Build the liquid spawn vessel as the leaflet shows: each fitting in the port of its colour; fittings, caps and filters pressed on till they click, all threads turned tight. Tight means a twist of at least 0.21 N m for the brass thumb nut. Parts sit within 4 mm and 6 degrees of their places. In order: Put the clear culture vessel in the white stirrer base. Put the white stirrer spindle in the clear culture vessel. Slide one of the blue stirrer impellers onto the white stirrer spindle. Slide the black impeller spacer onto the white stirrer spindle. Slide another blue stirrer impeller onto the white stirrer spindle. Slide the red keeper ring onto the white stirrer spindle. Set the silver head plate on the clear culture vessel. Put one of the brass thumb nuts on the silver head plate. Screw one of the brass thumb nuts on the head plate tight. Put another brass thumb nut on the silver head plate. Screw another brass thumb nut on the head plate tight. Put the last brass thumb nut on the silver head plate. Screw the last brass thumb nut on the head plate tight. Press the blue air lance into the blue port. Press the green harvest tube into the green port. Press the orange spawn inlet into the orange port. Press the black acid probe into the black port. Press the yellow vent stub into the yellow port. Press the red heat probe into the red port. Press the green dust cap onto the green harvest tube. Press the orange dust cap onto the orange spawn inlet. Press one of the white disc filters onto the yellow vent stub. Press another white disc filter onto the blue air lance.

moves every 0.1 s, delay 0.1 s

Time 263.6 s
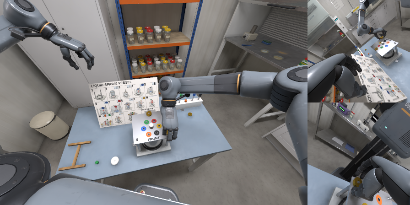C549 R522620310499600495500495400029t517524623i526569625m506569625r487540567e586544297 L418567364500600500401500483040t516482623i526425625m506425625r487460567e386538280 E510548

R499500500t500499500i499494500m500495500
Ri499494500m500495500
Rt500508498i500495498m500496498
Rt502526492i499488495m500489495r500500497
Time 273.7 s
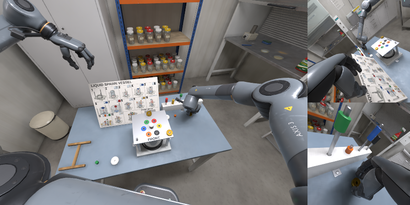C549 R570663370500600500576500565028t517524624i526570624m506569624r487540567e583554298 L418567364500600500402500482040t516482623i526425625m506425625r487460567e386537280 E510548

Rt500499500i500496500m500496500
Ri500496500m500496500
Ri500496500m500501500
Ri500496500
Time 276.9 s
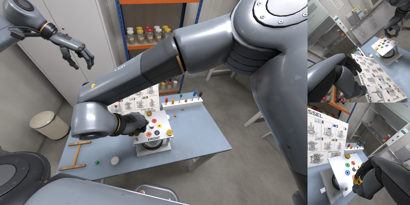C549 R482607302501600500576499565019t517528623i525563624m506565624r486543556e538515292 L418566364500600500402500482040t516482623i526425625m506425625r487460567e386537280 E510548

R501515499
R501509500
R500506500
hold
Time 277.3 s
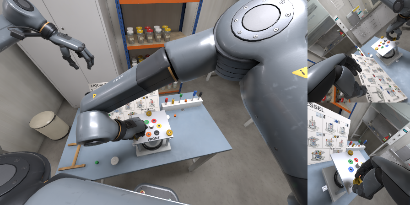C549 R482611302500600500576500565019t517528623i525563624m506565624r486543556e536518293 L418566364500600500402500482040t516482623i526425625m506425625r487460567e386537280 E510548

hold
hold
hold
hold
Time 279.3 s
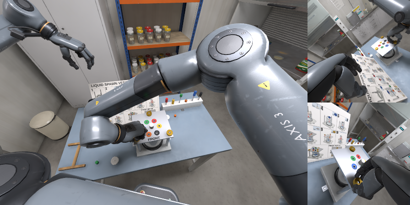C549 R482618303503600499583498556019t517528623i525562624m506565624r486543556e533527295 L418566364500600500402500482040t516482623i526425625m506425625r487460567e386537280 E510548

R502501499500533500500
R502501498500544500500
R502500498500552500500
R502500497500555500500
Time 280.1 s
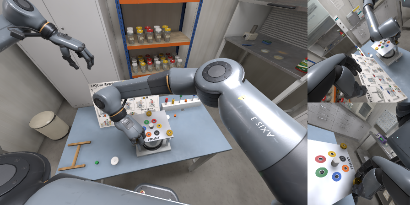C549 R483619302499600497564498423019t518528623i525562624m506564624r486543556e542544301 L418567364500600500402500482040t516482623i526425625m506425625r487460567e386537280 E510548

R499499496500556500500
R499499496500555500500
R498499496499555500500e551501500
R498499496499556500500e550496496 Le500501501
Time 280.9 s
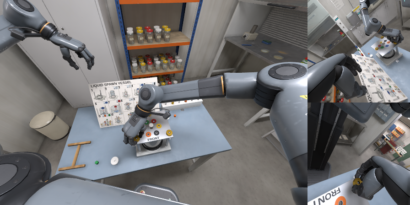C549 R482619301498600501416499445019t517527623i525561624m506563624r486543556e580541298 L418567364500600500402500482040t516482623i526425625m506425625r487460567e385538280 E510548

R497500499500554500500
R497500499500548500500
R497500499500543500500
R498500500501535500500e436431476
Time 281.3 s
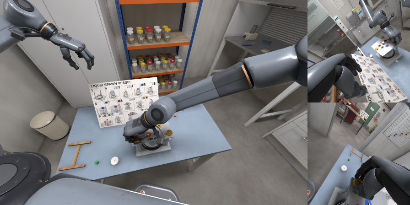C549 R481619300498600502401498516018t514527623i525560623m506564624r486543556e571513292 L418567364500600500402500482040t516482623i526425625m506425625r487460567e385538280 E510548

R500500502501519499500
R501500502501506499500t507530489i499490496
hold
R501500501
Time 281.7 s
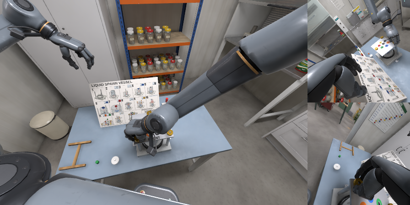C549 R482618301498600503406498533018t516527623i525561623m506564624r486543556e562504288 L418566364500600500402500482040t516482623i526425625m506425625r487460567e386538280 E510548

Rt503520494i499493497m500489495
R500500501501499500500t499504499i500497499m500497499
R501500501500498500500t499499500i500499500m500501500
R501500502500497500500t499499500i500501500m500501500
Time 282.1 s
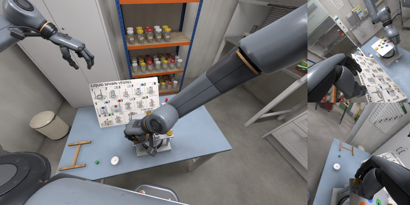C549 R482618301499600503405498531021t516526623i525562624m506565624r486543556e563505289 L418566364500600500402500482040t516482623i526425625m506425625r487460567e386538281 E510548

R502501502500496500500t499499500i500501500m500502500
R501501501500492500500t499498500i500502500m500502500
R500500500500483500500t499495500i501506500m500506500r500499503
R500500499500469500500t500496500i501508500r500499505e546553517
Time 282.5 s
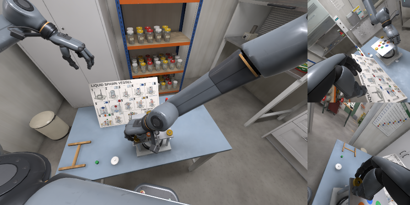C549 R482619301498600503402498517028t516522623i525565624m506568624r486543557e571512292 L418566364500600500402500482040t516482623i526425625m506425625r487460567e386538280 E510548

R502500500499457501500t501497500i501506501r500499505e543567516
R502500501499450501500t501500500m500501501r500499505
R501499501499446501500r500499505
R499499500499443501500r500499505
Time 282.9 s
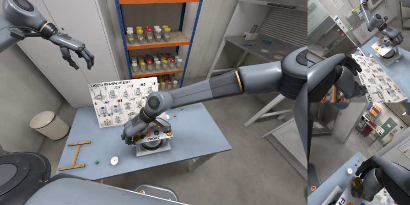C549 R482619301497600501415498448035t516520623i526571625m506572625r487541563e579537298 L418566364500600500402500482040t516482623i526425625m506425625r487460567e385538280 E510548

R498499499499443501500
R499500500499443500500i500501500
R500500500500443500500
R500499500500443500500
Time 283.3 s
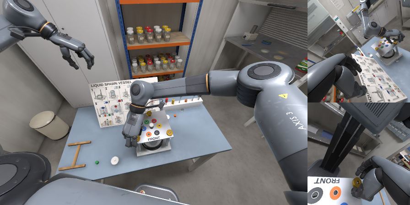C549 R483619301497600497484497401035t516521623i526572625m506572625r487540567e562545302 L418566364500600500402500482040t516482623i526425625m506425625r487460567e386538280 E510548

R500500500500443499500
R499500500501443499500
R498500500501443499500e454486491
R499500500501443499500
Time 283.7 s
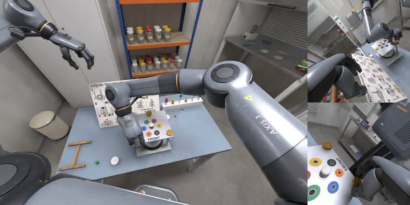C549 R483619302500600495564496423035t516521623i526572625m506572625r487540567e541543301 L418567364500600500402500482040t516482623i526425625m506425625r487460567e386538280 E510548

R500500500501442499500
R499500500502442500500e480482491
R499500500502442500500e491484494
R499500500501443500500
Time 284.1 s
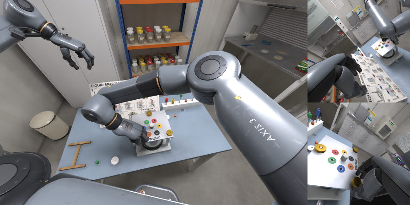C549 R483619302504600499600496500035t516521623i526572625m506572625r487540567e532536297 L418567364500600500402500482040t516482623i526425625m506425625r487460567e386538280 E510548

R499500500501443500500
R500500499501443500500
R500500498501444500500e516477498
R500500499500444500500
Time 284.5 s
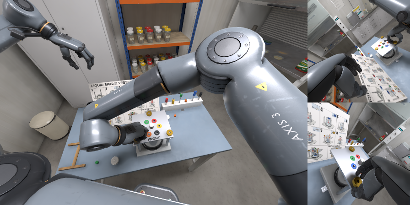C549 R482619302503600503564495576035t516521623i526572625m506572625r487540567e536525296 L418566364500600500402500482040t516482623i526425625m506425625r487460567e386538280 E510548

R500500500500444500500
R501500499500444501500
R501500498500443501500
R501499499500443501500
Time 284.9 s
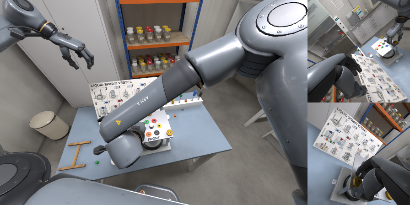C549 R481619302500600505484495599035t516521623i526572625m506572625r487540567e551516295 L418566364500600500402500482040t516482623i526425625m506425625r487460567e386538280 E510548

R501500499500445501500e543485492
R502500499500463501500
R501499501500486501500
R499500501
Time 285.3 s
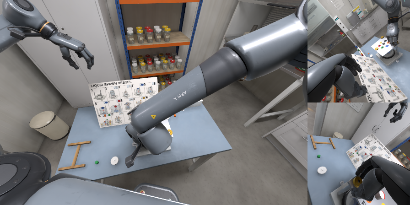C549 R482618301496600505434494575035t516521623i526572625m506572625r487540567e563511292 L418566364500600500402500482040t516482623i526425625m506425625r487460567e385538280 E510548

hold
hold
hold
hold
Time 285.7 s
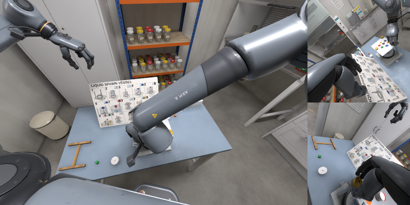C549 R482618301496600505434494575035t516521623i526572625m506572625r487540567e563511292 L418566364500600500402500482040t516482623i526425625m506425625r487460567e386538280 E510548

R501500501
hold
hold
hold
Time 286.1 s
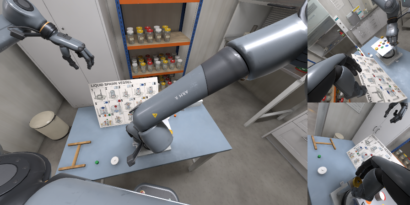C549 R482618302496600505435494575035t516521623i526572625m506572625r487540567e563511292 L418566364500600500402500482040t516482623i526425625m506425625r487460567e386538280 E510548

hold
Rt501504500i500495500m500495500
R501500500t501505500
Ri499495500m500494500
Rt500503501i499494500m500494500
Rt500498500i499494500m500494500
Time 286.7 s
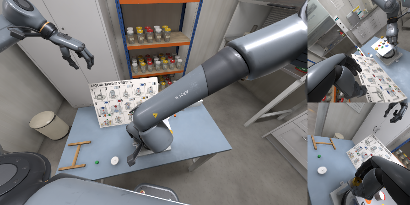C549 R482618302496600505435494575024t517525624i525566625m506566625r487540567e563511292 L418566364500600500402500482040t516482623i526425625m506425625r487460567e386538280 E510548

Rt500501500i500499500m500499500
R501500499499501500500t501513497i500494498m500494497r500500499
Rt502526492i499489496m500489495r500500497
Rt504533487i499484494m500484492
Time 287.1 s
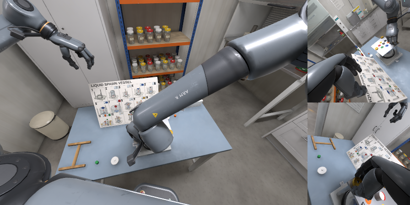C549 R482618302496600504435495576022t517526623i525565625m506564625r487540566e564511292 L418566364500600500402500482040t516482623i526425625m506425625r487460567e386538280 E510548

R500500499501501500500t504531488r500500497
R500499499501505500500t504531488i499482494m500483493r500500497
R500499500500509500500m500483493r500500497
R500500500500519500500t505531488r500500497
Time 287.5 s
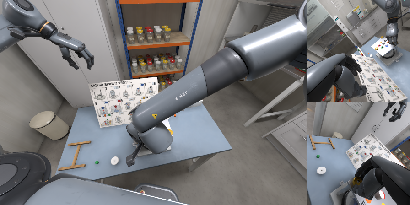C549 R482618302496600505439494579020t516528623i525565625m506564625r487540562e562512293 L418566364500600500402500482040t516482623i526425625m506425625r487460567e386538280 E510548

R500500500500529499500
R500500500500540499500r500501497
R500500501500549500500e459514505
R500500501501553499500
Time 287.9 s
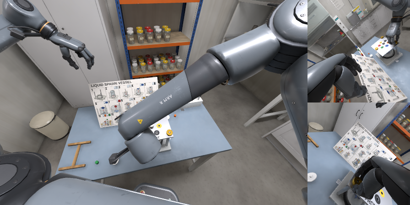C549 R482619302499600505485495599019t516528623i525565625m506563625r487541559e550517296 L418566364500600500402500482040t516482623i526425625m506425625r487460567e386538280 E510548

R500500501501553499500t505532487r500501499
R500500501500552499500
R500500501500553500500
R501500501501553500500
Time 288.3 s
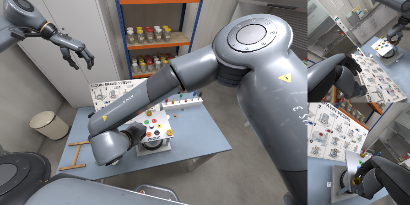C549 R482619302503600504569495572019t516528623i525564625m506563625r487542557e536528297 L418567364500600500402500482040t516482623i526425625m506425625r487460567e386538280 E510548

R501500500500553499500e486522501
R501500500500553499500
R502500500500552499500e497518502
R502499500500552500500
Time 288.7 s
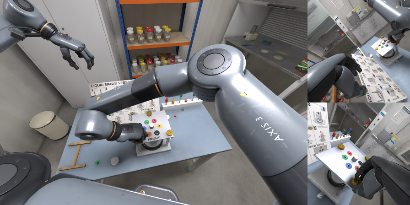C549 R483619302506600500599494510019t516528623i525565625m506563625r487542557e532537297 L418567364500600500402500482040t516482623i526425625m506425625r487460567e386538280 E510548

R502499499501552500500
R502499499500553500500
R502499499500553500500
R502499498500553500500
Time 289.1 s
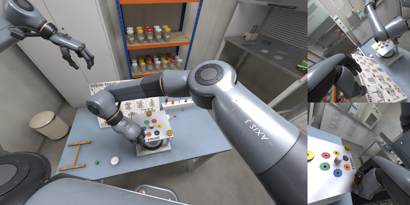C549 R483619302504600496569495428019t517528623i525565625m506563625r487542557e539546300 L418567364500600500402500482040t516482623i526425625m506425625r487460567e386538280 E510548

R502499498500553500500
R501499498500553500500e545507506
R501499497500553500500
R501499497500553500500
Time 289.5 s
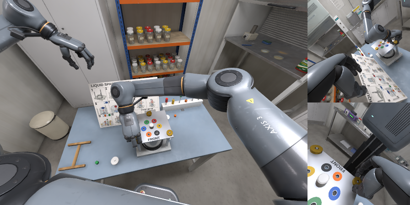C549 R483619302501600495496495400019t516527623i525564625m506563625r487542557e557549303 L418566364500600500402500482040t516482623i526425625m506425625r487460567e386538280 E510548

R501499497500553500500
R500499497500553501500
R500499497500553501500
R500499497501553500500
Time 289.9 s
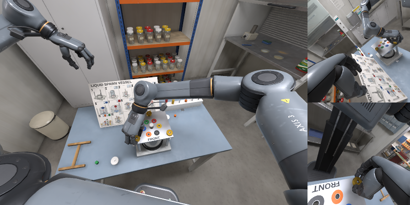C549 R483619302497600496425495434019t516527623i525564625m506563625r487542557e579548299 L418566364500600500402500482040t516482623i526425625m506425625r487460567e386538280 E510548

R499500497501552500500
R499500497501546501500
R499500497501541501500t506532487r500501499
R499500498501534500500
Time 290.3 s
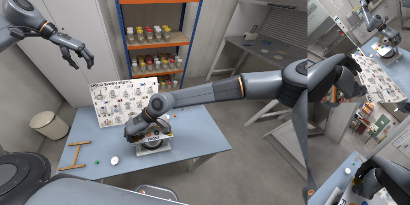C549 R482619302495600499400495492019t516527623i525564625m506563625r487542557e583529295 L418566364500600500402500482040t516482623i526425625m506425625r487460567e385538280 E510548

R500500498501519500500
hold
hold
hold
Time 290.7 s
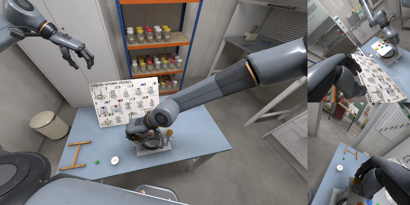C549 R483619302495600501402495517019t517527623i525564625m506563625r486543556e577518293 L418566364500600500402500482040t516482623i526425625m506425625r487460567e386538280 E510548

R500500498501498500500t504522493i499488496m500490495
R500500498500497500500t501505499i500497499m500497499
R501500498500497500500t500499500i500501500m500501500
R501500498500496500500t500499500i500501500m500501500
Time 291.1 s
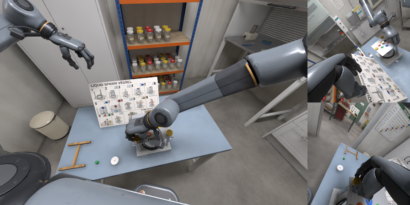C549 R483619302495600500401495514022t517526623i525566625m506564625r486543556e579520293 L418566364500600500402500482040t516482623i526425625m506425625r487460567e386538280 E510548

R501500498500492501500t500498500i500501500m500501500
R500500498500485501500t500498500i500502500m500502500
R500500499501471500500t500494500i501506500m500508500r500499502e521548506
R501499500501458500500t500496500m500508499r500499505
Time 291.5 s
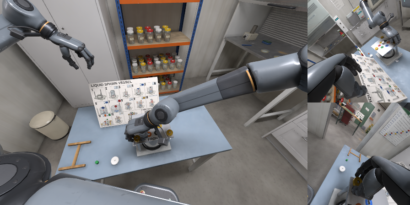C549 R483619301495600500400495497027t517524623i525568625m506567625r486543556e586534295 L418566364500600500402500482040t516482623i526425625m506425625r487460567e386538280 E510548

R501499501500449501500t500498500r500499505
R500500501499444501500t500501500m500501499r500499505
R499500500500443500500m500499500r500499505
R499499500500443500500r500499504
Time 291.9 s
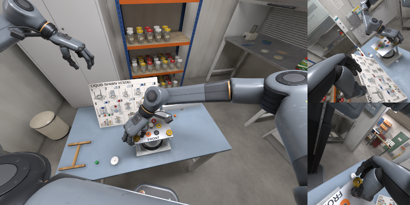C549 R483619302496600496431494428035t517521623i526573625m506573624r487541563e575551300 L418566364500600500402500482040t516482623i526425625m506425625r487460567e385538280 E510548

R499499500500443500500r500499503
R499500500501443500500
R500500501501443500500
R500500501501443499500
